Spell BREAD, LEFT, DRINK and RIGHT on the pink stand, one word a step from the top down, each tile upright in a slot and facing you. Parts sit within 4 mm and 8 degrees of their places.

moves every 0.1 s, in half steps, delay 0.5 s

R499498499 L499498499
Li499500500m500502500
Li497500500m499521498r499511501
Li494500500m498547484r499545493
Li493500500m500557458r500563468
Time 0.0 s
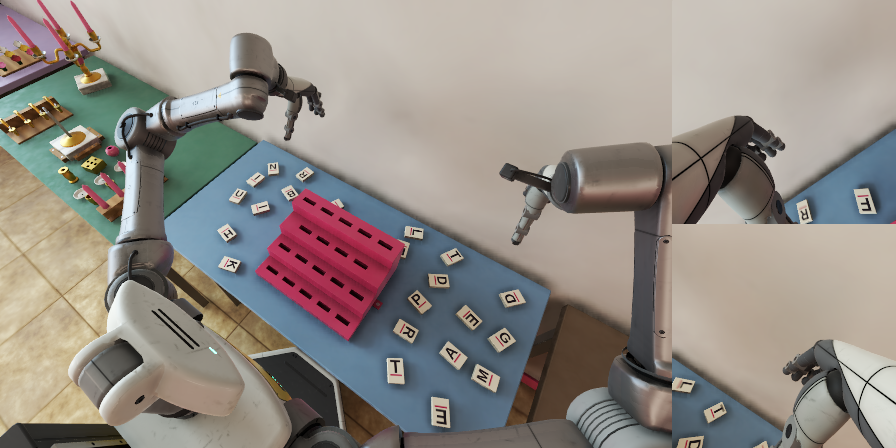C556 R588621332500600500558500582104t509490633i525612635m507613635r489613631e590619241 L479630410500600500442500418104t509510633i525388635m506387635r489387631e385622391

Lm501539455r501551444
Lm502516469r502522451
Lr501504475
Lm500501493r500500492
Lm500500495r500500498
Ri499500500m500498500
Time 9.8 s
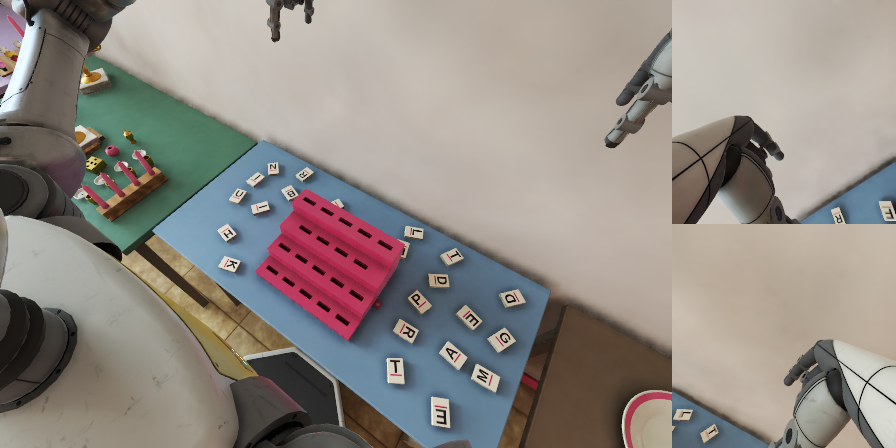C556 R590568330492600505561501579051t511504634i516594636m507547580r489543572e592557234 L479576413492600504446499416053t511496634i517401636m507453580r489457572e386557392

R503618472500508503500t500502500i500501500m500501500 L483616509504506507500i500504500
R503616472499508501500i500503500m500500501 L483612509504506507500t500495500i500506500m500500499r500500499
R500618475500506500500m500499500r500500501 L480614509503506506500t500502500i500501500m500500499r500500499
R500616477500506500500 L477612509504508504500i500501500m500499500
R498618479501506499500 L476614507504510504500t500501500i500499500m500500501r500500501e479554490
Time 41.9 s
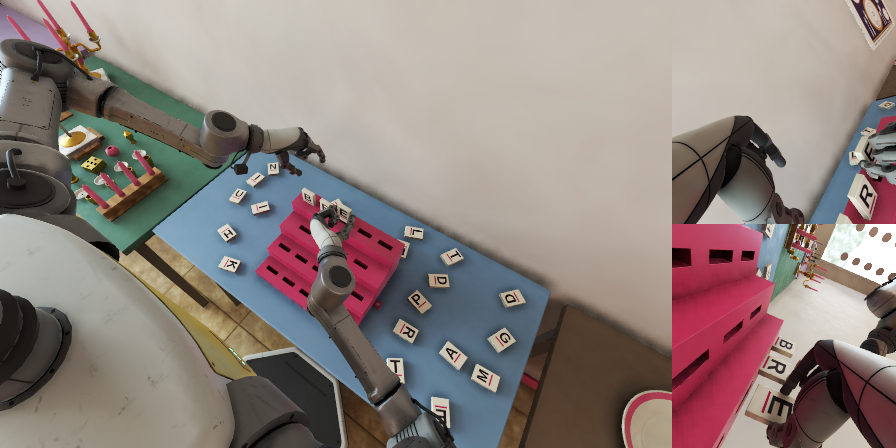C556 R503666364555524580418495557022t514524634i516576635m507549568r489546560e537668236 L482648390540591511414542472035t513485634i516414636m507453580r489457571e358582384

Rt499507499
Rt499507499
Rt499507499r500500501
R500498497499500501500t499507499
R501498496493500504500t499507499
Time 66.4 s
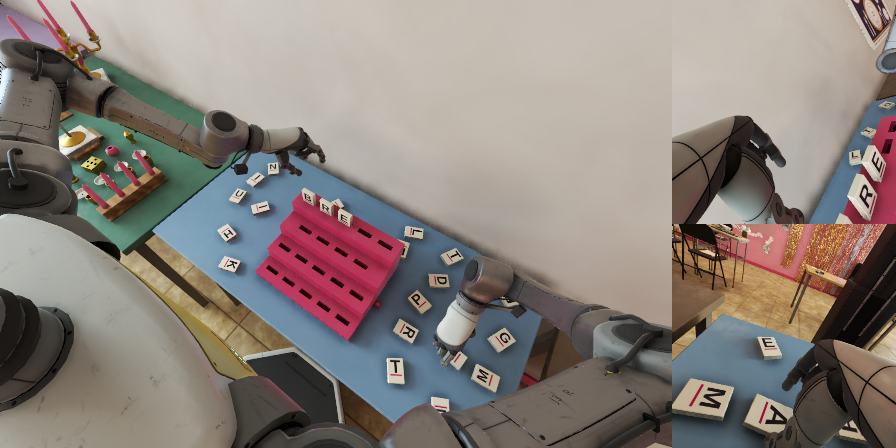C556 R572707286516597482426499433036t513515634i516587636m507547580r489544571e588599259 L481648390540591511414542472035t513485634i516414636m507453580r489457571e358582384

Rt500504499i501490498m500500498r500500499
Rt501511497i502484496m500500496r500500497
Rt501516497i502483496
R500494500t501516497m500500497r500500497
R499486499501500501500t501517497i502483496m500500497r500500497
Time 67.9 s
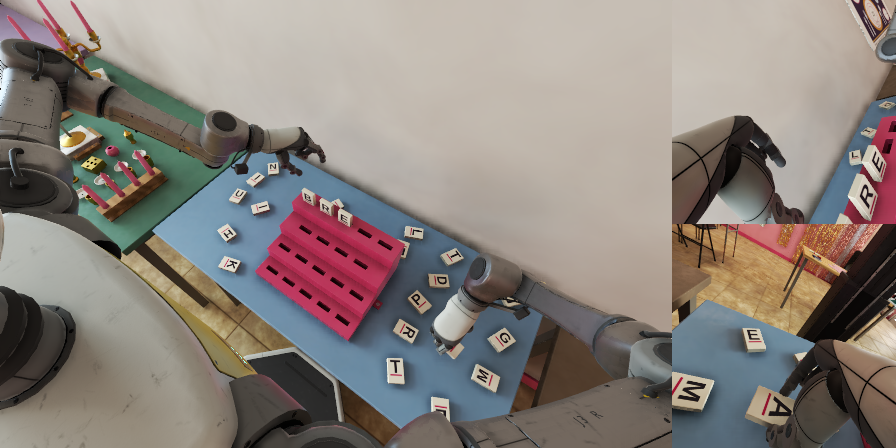C556 R566697294510599505420511441022t514523634i516574636m507547571r489545562e593589244 L482648390540591511414542472035t513485634i516414636m507453580r489457571e357582384

R444442554552528518500t501517496
R445446555552530518500t501517496
R444450557551532520500t501517496
R441458560550534518500t501518496
R440466561548538517500t501518496
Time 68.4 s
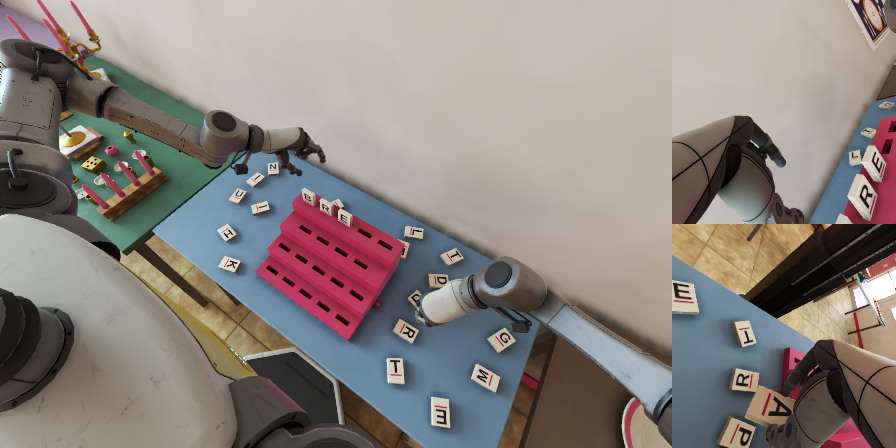C556 R553680308503589545409520465022t514523634i516574635m507548568r489546560e594585228 L482648390540591511414542472035t513485634i516414636m507453580r489457571e358582384

R438474563545540514500t501517496
R440484561542540511500t501517497
R441492560537538508500t501517496e468608544
R441500560531538505500t501518496
R442508561525538503500t501518496i502484496
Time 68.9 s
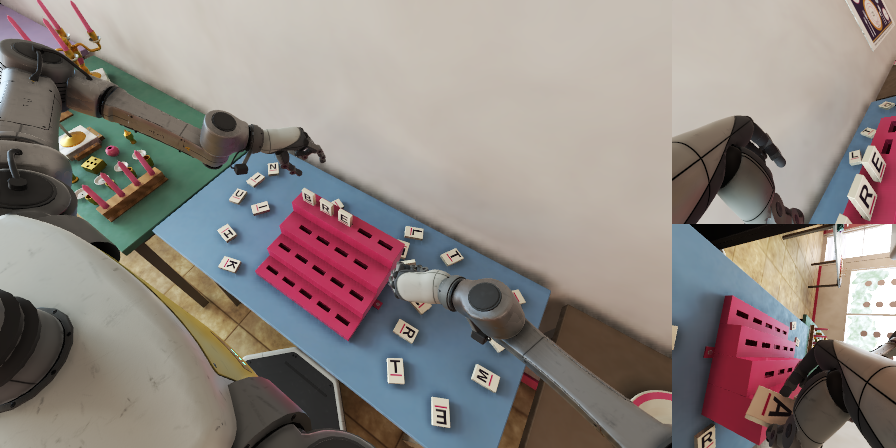C556 R538664326510560580401511503022t514523634i516574635m507549568r489546560e591600216 L482648390540591511414542472035t513485634i516414636m507453580r489457571e358582384

R447516563521538498500t501518496
R451522558517534494500t501518496
R465524541510524493500t501518496
R480524526504514496500t501517496e465538538
R494514511t501517496
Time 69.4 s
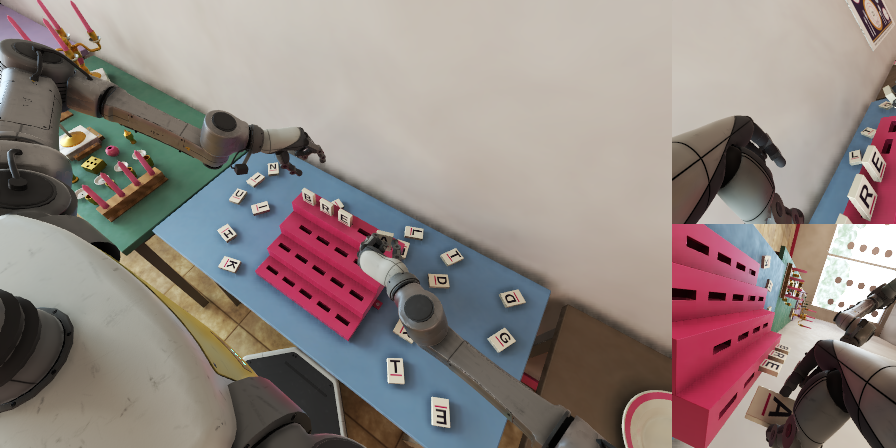C556 R525661342532536588407498535022t514523634i516573635m507549568r489546560e585620225 L482648390540591511414542472035t513485634i516414636m507453580r489457571e358582384

R499504501t500512498i502488498
R500500497t500507499i501493499
Rt500507499i501492498
Rt500507499m500499501r500500501
R500502497494500503500t500508499
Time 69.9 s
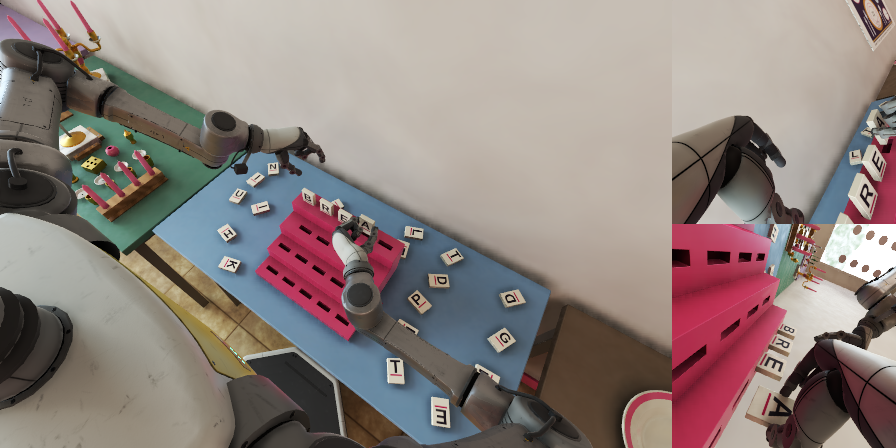C556 R516666354554524580418495557022t514523634i516574635m507549568r489546560e572641241 L481648390540591511414542472035t513485634i516414636m507453580r489457571e358582384

R500506497492500506500t500508499
R500508497493500504500t500509499i501493499
R499508496t500509499
R499508496t500509499
R500512497t500508498i501492498
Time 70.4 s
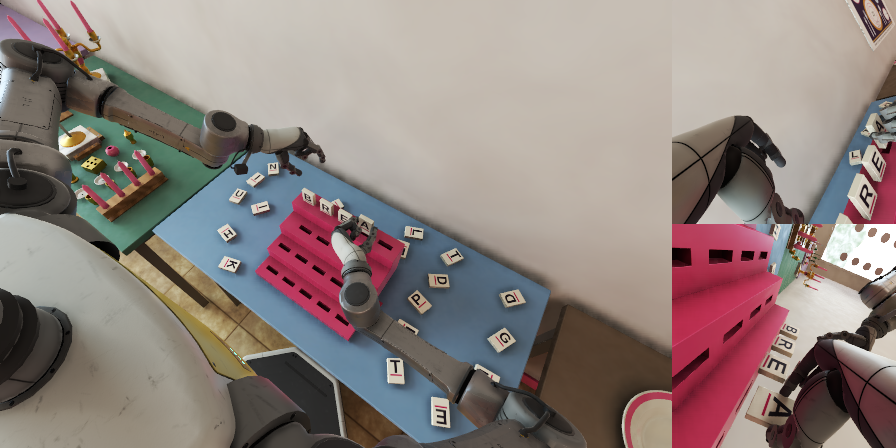C556 R516667355555525580418495557023t514522634i516574635m507548568r489546561e571641242 L481648390540591511414542472035t513485634i516414636m507453580r489457571e358582384

R501514499t500507498
R500518497t500509498i501491498
Rt500510498i502489498
R500506497t500513498i502488497r500500499
Rt500514498i502486497m500501499
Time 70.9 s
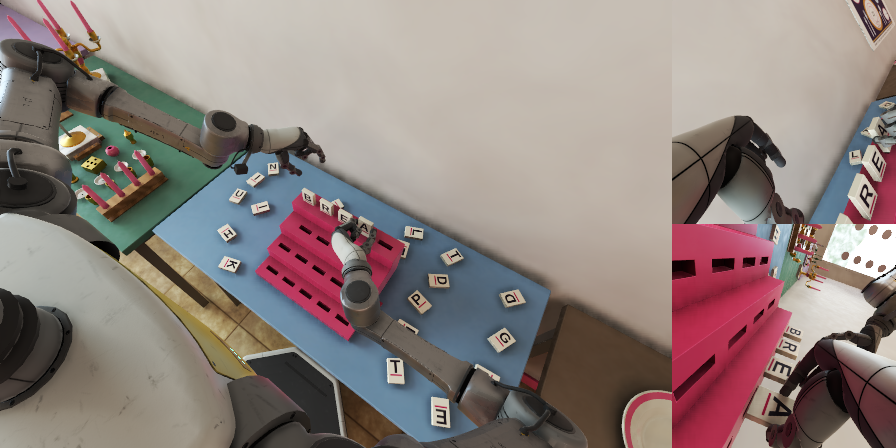C556 R516669355554529579418495558022t514523634i516575636m507548569r489547561e571641242 L481648390540591511414542472035t513485634i516414636m507453580r489457571e358582384

Rt500516497i502485496
Rt501518496i503483495
R500498497t501518496
R500494497t500518496
R500490497t501518496
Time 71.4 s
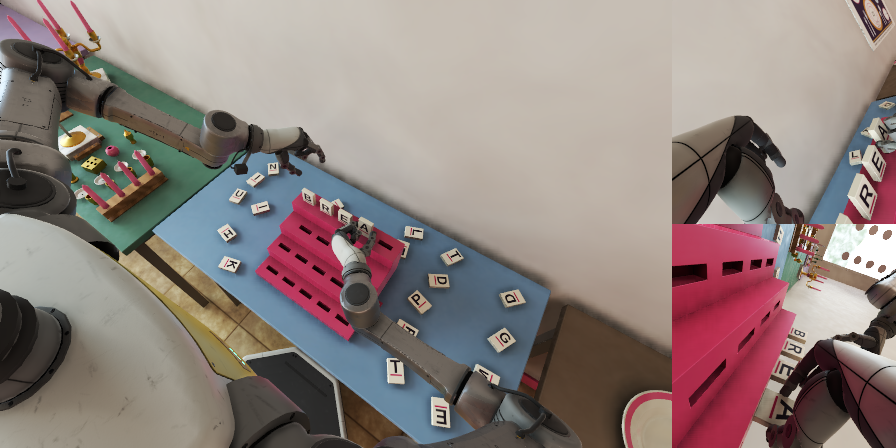C556 R516672355554529579418495558022t514523634i516574635m507548569r489546561e570642242 L481648390540591511414542472035t513485634i516414636m507453580r489457571e358582384

R500488497t500512498i501489498
R500490497t500508499i500493499
Rt500508499
Rt500508498m500499501r500500501
Rt500508498
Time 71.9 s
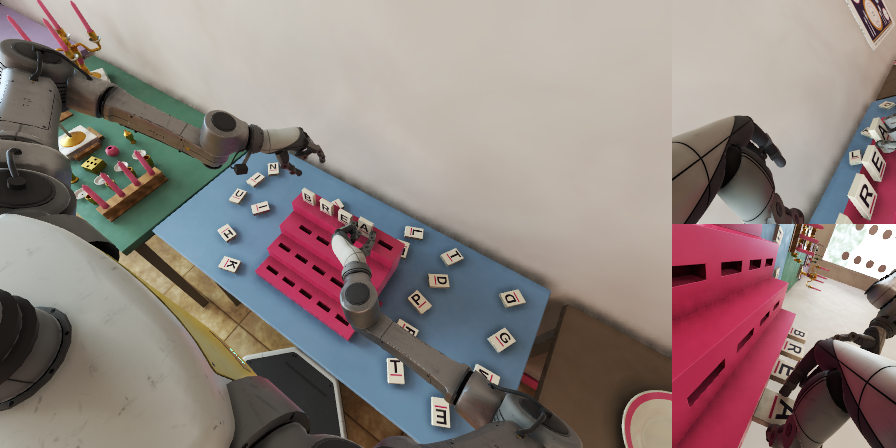C556 R516671355554529579418495558022t514523634i517574635m507549568r489546560e570642242 L481648390540591511414542472035t513485634i516414636m507453580r489457571e358582384

Rt500508498
R499498496t500508499
R499498493501502501500t500508499
R500502494t500508499
R500506497t500508499
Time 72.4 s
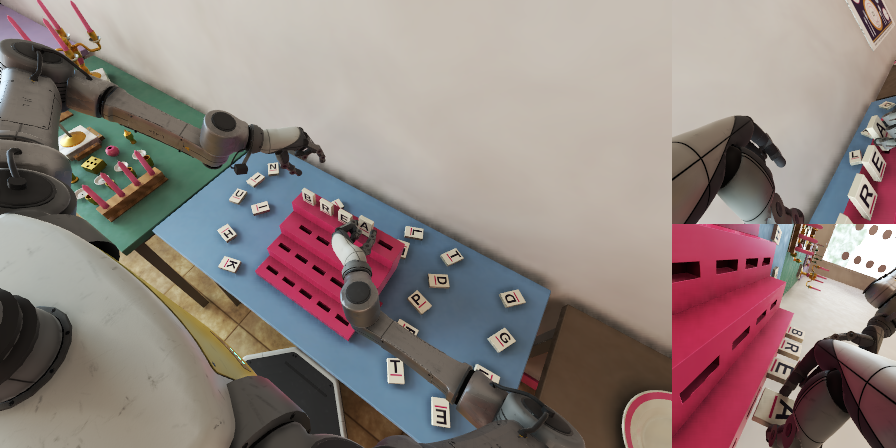C556 R516670355554529579418495558023t514523634i516575636m507549568r489546560e571641242 L481648390540591511414542472035t513485634i516414636m507453580r489457571e358582384

R500508497t500508499
R500510497t500508499
R500508497t500508499
Rt500509499i501491498
Rt500511498i501489497
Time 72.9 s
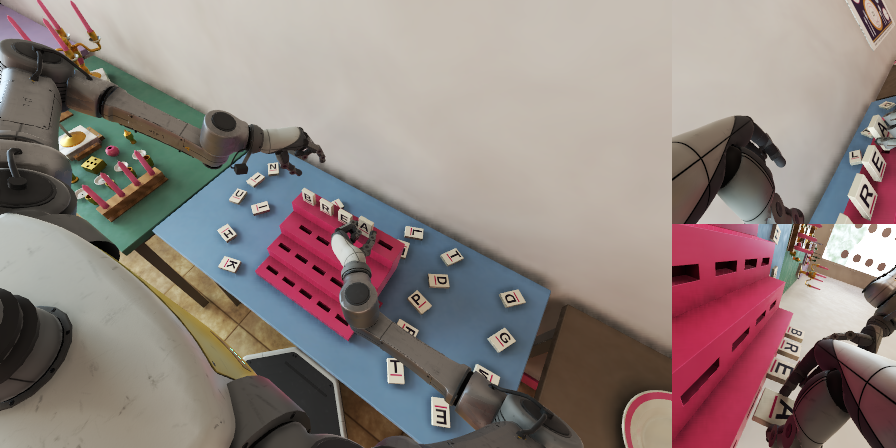C556 R516670354554529579419495558022t514523634i516575636m507548569r489547561e570642241 L481648390540591511414542472035t513485634i516414636m507453580r489457571e358582384

Rt500513498i502488497r500500499
R501500499t500515497i502485497m500501499
R501496499t501517496i503484496
R501492499t501518496i503483496
R500490497t500515497i502486496
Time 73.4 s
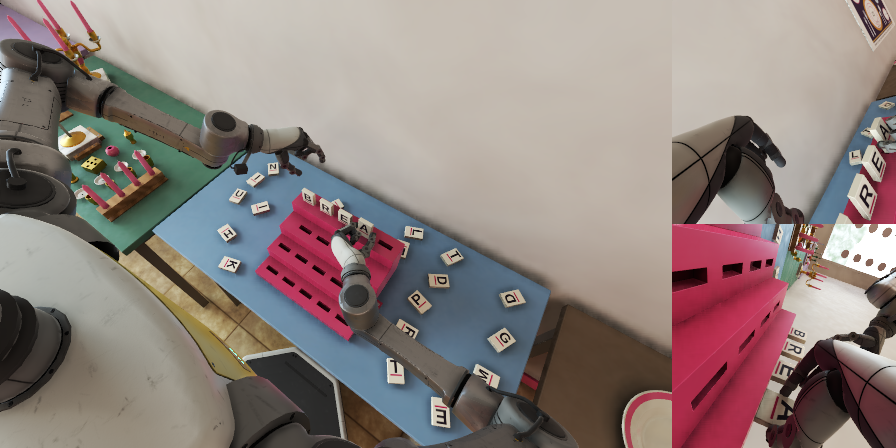C556 R516672354555529579419494558022t514523634i516574636m507548569r489547561e570643241 L481648390540591511414542472035t513485634i516414636m507453580r489457571e358582384

R500488497t500509499i501491498e507490507
Rt499507499i500493498
Rt500508498m500500501
Rt500508498r500500501
R500498497t500508499
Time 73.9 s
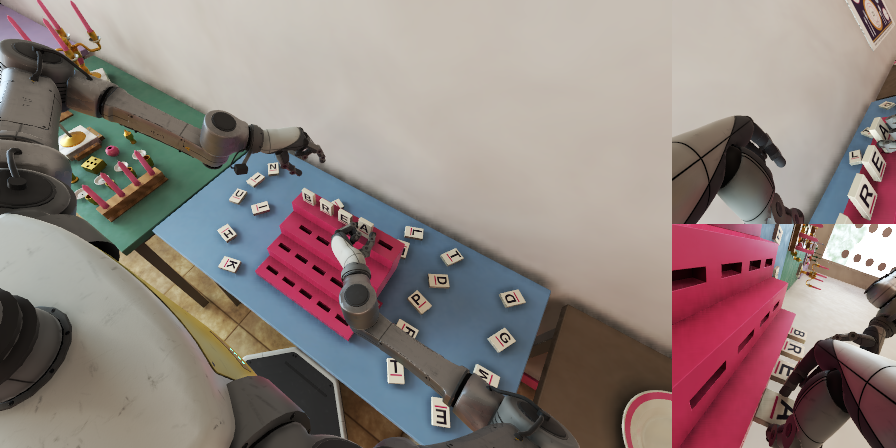C556 R516671354555529579419495558022t514523634i517574636m507549568r489546560e570643241 L481648390540591511414542472035t513485634i516414636m507453580r489457571e358582384

Rt499508499
R501498499504498499500t499508499m500499500
R501500501507498496500t499508499
R501504501t499508499
R500506500t499508499
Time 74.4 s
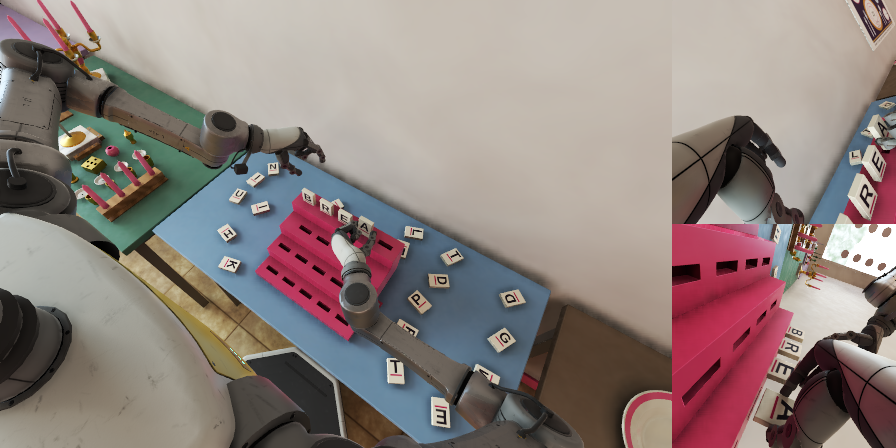C556 R516670354555529579419495558023t514523634i516574635m507549568r489546561e571642242 L481648390540591511414542472035t513485634i516414636m507453580r489457571e358582384

R500510497t499508499
R500512497t499508499
Rt499509499
Rt500510498i502492499
R500502497t500512497i502490498
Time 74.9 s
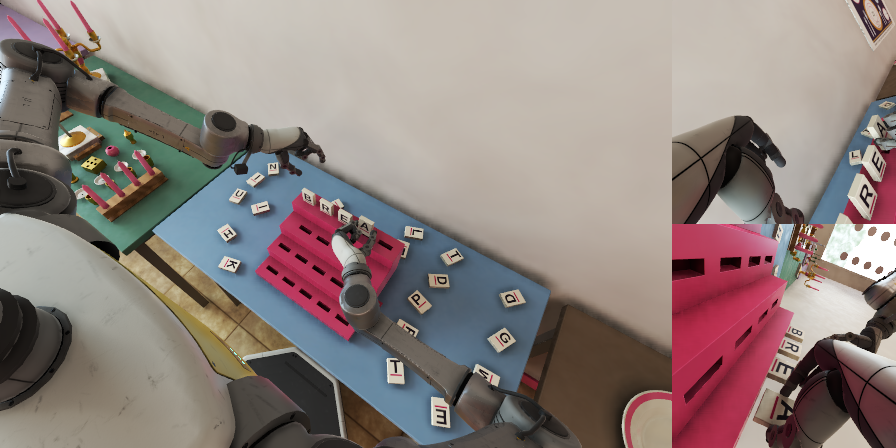C556 R516670355554526580418494557023t514522634i516574635m507548568r489546561e570643241 L481648390540591511414542472035t513485634i516414636m507453580r489457571e358582384

Rt500513497i502488497r500500499
Rt500515497i502485496
R500498497t500517497i502484496m500501499
R500494497t500518496i502483496
R500490497t500518496
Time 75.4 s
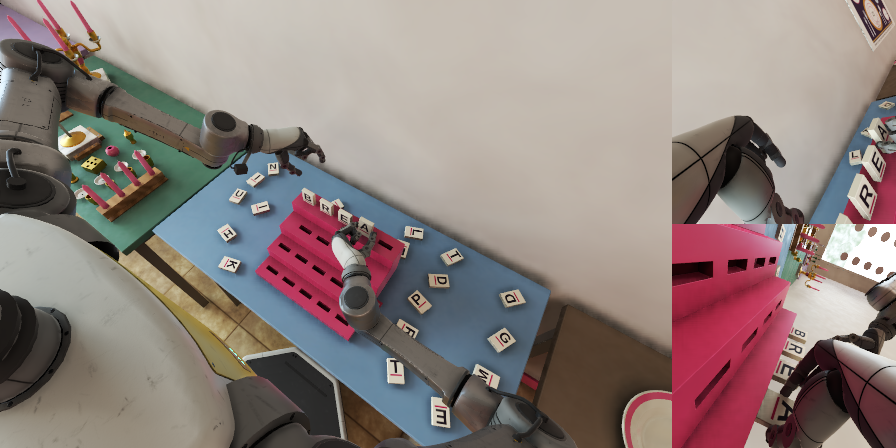C556 R516672355554526580418494557023t514522634i516574635m507548568r489546561e569643240 L481648390540591511414542472035t513485634i516414636m507453580r489457571e358582384

R501488499t499512497i502488497
R500490497t499508499i502493499
R500494497t499508499
Rt499508499m500499501r500500501
Rt499508498
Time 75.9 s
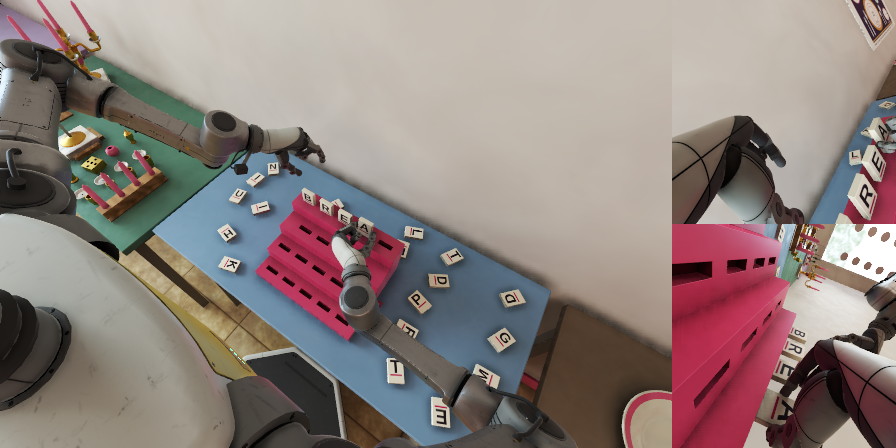C556 R516672355554526580418494557022t514523634i516574635m507549568r489546560e569643240 L481648390540591511414542472035t513485634i516414636m507453580r489457571e358582384

Rt499508498i500492498
R499500493506502497500t499508499
R497500492510502496500t499508499
R497504492508502497500t499508499
R499506496t499509498
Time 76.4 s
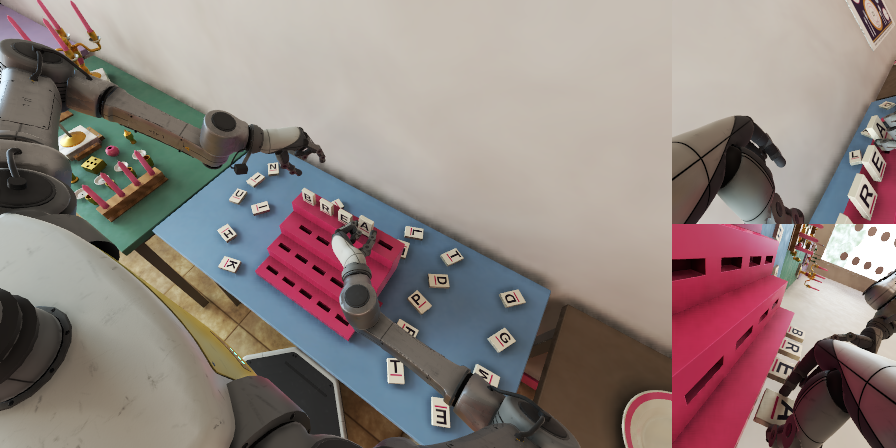C556 R516670355554526580418494557023t514523634i517574636m507548568r489546561e570643241 L481648390540591511414542472035t513485634i516414636m507453580r489457571e358582384

R500510497t499509498
R500512497t499509499
Rt499508499
Rt499509498i501491498
Rt499511498i502489498
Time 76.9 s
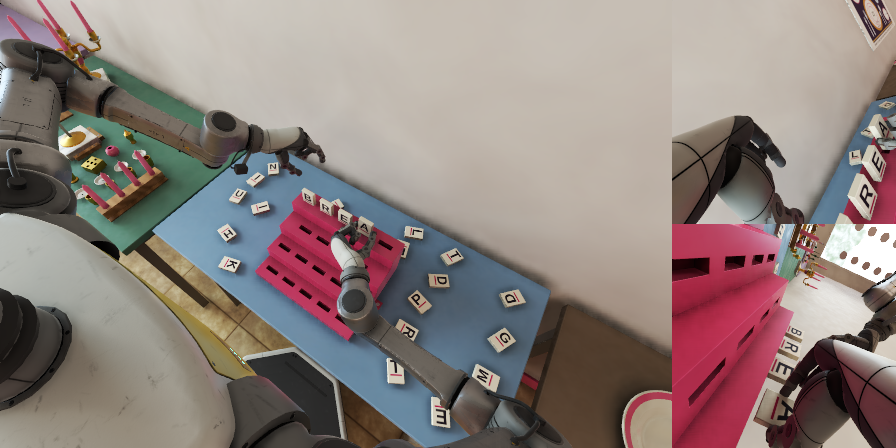C556 R516671354556521580419493558023t514522634i516574635m507548568r489546561e568645239 L481648390540591511414542472035t513485634i516414636m507453580r489457571e358582384

R501502499t499513497i502488497r500500499
Rt500515497i503485496m500501499
R500498497t500517497i503483496
R500494497t500518496
R501490499t500518496e507492507
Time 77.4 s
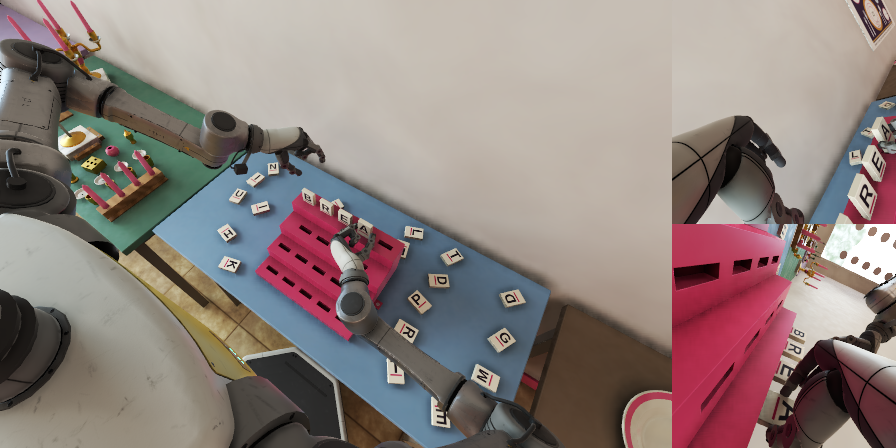C556 R516672354556521580419493558022t514523634i516574635m507548568r489546561e567646238 L481648390540591511414542472035t513485634i516414636m507453580r489457571e358582384

R501488499t499512498i501488497
Rt498507499i500492498
R499496496t499507499
Rt499508498m500499501r500500501
Rt499509498
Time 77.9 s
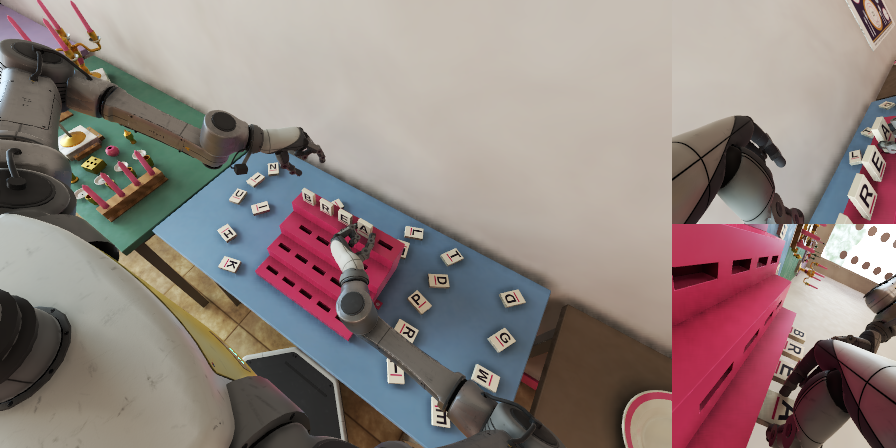C556 R516672354556521580419493558022t514523634i517574636m507549568r489546560e568645239 L481648390540591511414542472035t513485634i516414636m507453580r489457571e358582384

R500498500t499509498
R503496503494498506500t499509499i501493499
R503496506489496509500t499508499
R503500503492498506500t499508499
R501504499497500503500t498508499i501492498
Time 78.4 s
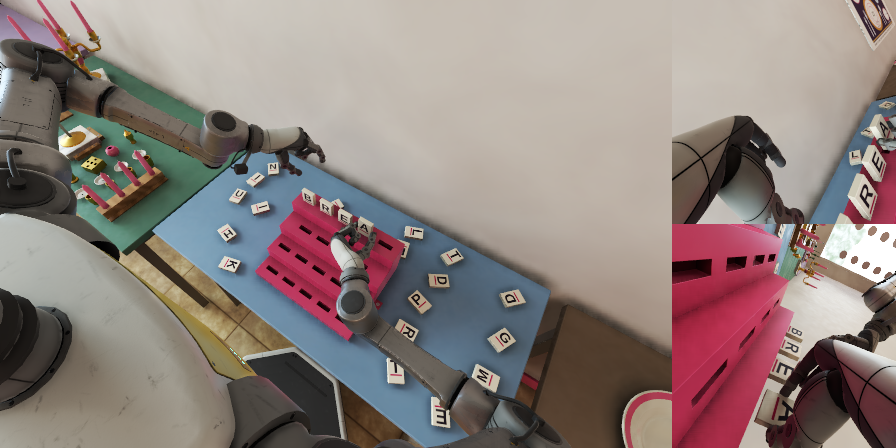C556 R516671354556521580419493558023t514522634i516574635m507548568r489546561e568645239 L481648390540591511414542472035t513485634i516414636m507453580r489457571e358582384

R500508497t498508499
R500510497t499508498
R500508497t499509498
Rt499509498
Rt499508499
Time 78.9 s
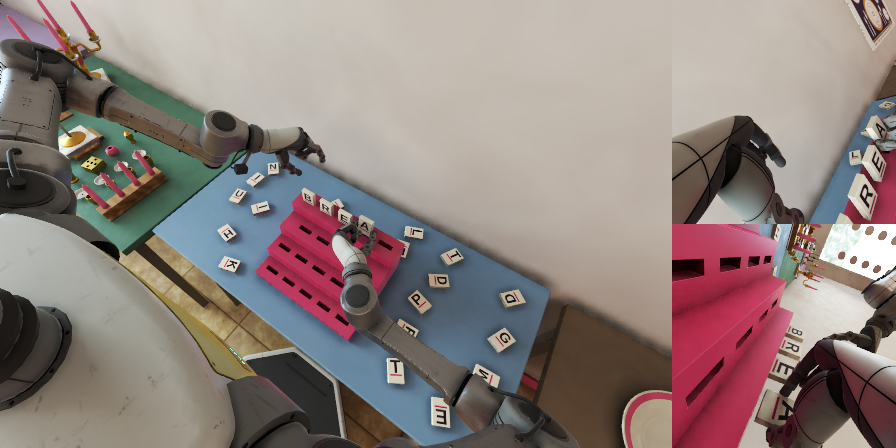C556 R516671355554527580418493557023t514523634i516574636m507548568r489546561e570643240 L481648390540591511414542472035t513485634i516414636m507453580r489457571e358582384

Rt499508499
Rt499508499
R500502497t499509499
R500506497t499509499
R499508496501500499500t499509499
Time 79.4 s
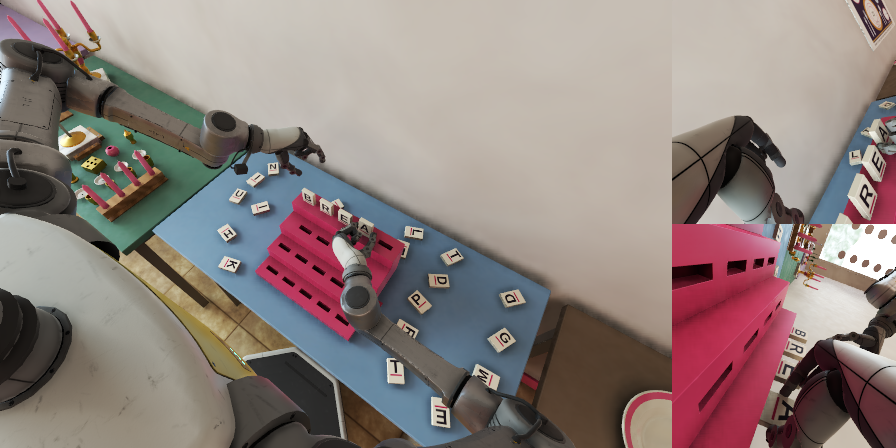C556 R516673355554528580419493557023t514522634i516574635m507548568r489546561e569644240 L481648390540591511414542472035t513485634i516414636m507453580r489457571e358582384

R499508496t498508498
Rt498508498
R500500497t498508498
Rt498509499
Rt498509499
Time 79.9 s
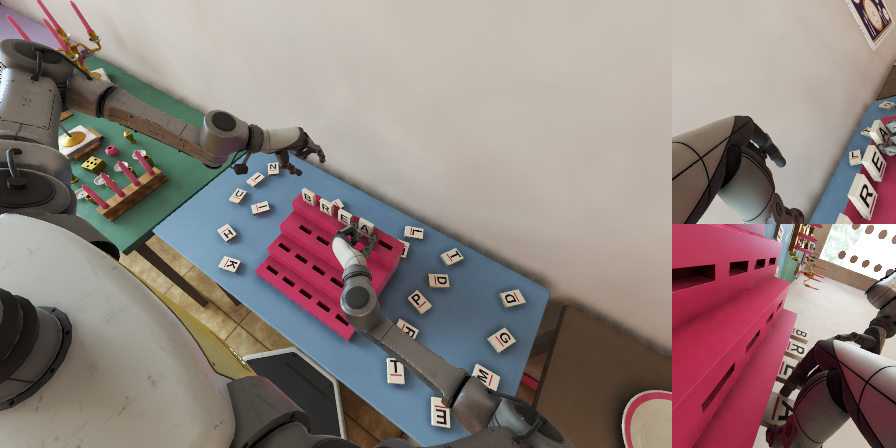C556 R516674355554528580419493557023t514522634i516574635m507548568r489546561e569644240 L481648390540591511414542472035t513485634i516414636m507453580r489457571e358582384

R500500497t499506499i501494499
Rt499502500i500498500
R500502497t500499500i500501500
hold
Rt500499500i500501500
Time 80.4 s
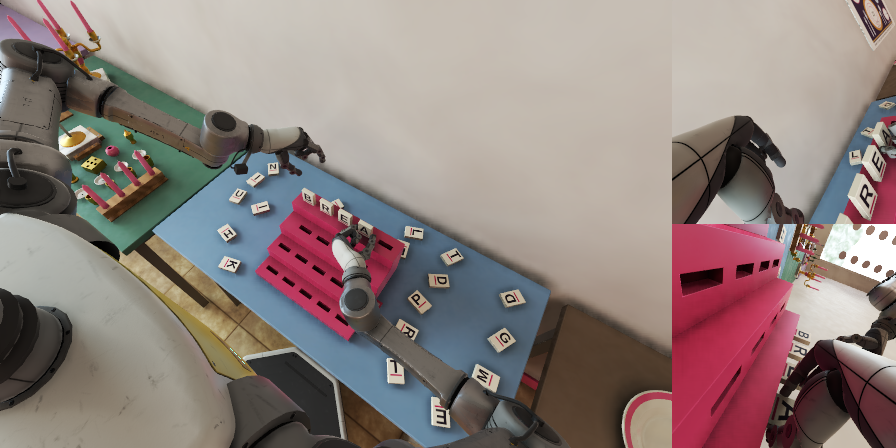C556 R516675355554527580418493557023t514522634i516574635m507548568r489546561e568645239 L481648390540591511414542472035t513485634i516414636m507453580r489457571e358582384

R497498494
R494496492t499497500i500503500
R489494483t499494500i500508500m500499503r500499503
R486490475501500501500t499493500i500510500m500500506r500498506e503500491
R487474468500502508500t499496500m500499508r500498507e508494486
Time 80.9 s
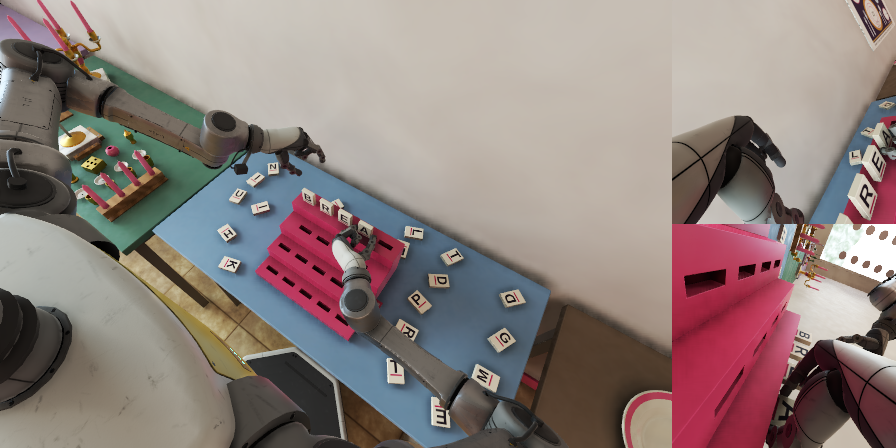C556 R516676355554527580418493557025t514521634i516576636m507548568r489546561e568645239 L481648390540591511414542472035t513485634i516414636m507453580r489457571e358582384

R496456467499502521500t500500499m500500507r500499505e513488479
R518442476497504537500t500501500m500500505r500499504e524474467
R542440483496506550500t500501500e534462457
R566448487492506557500
R582464488489504557500m500500501
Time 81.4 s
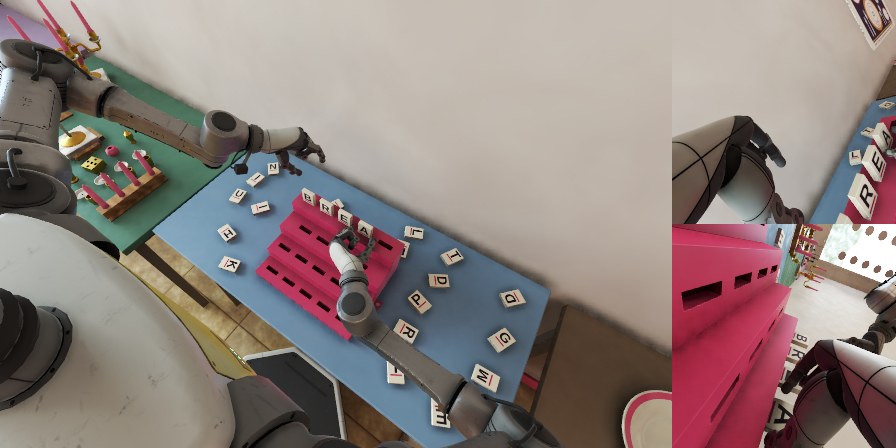C556 R514675352554527580418492557034t513515634i516583636m507547572r489545564e568646238 L481648390540591511414542472035t513485634i516414636m507453580r489457571e358582384

R593484488485504555500r500500501
R600502487481504554500
R605518485475506551500
R603530484472506548500
R599540485469510545500
